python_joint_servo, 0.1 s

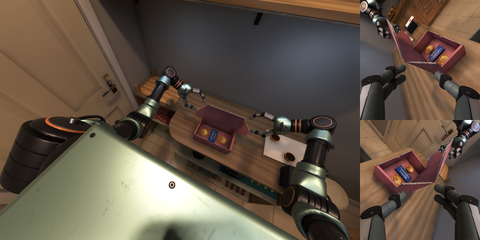R joints 33 14 66 68 -100 -51, 582 -158 212, -1 82 -57, 57 47 67, 57, tips 0 -38 146, 12 37 147, -12 37 147. L joints 30 14 70 68 -99 -48, 576 158 211, 3 -82 -57, -58 45 -67, 58, tips 0 38 146, 12 -36 146, -12 -37 146. Torso joints 837. Base. Camera 116 33 765, 47 25 -85, 48 -88 0
right.servo_j([0.583, 0.238, 1.149, 1.180, -1.753, -0.883])
right.gripper.move(0.057)
right.move_thumb(0.000, -0.038, 0.146)
right.move_index(0.012, 0.037, 0.147)
right.move_middle(-0.012, 0.037, 0.147)
left.servo_j([0.531, 0.249, 1.227, 1.195, -1.724, -0.835])
left.gripper.move(0.058)
left.move_thumb(0.000, 0.038, 0.146)
left.move_index(0.012, -0.036, 0.146)
left.move_middle(-0.012, -0.037, 0.146)
torso.move(0.837)
base.move(0.000, 0.000, 0.000)

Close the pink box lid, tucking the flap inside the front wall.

right.servo_j([0.612, 0.232, 1.058, 1.184, -1.736, -0.781])
right.gripper.move(0.058)
left.servo_j([0.553, 0.244, 1.150, 1.205, -1.707, -0.726])
left.move_thumb(0.000, 0.038, 0.145)
left.move_index(0.012, -0.037, 0.146)
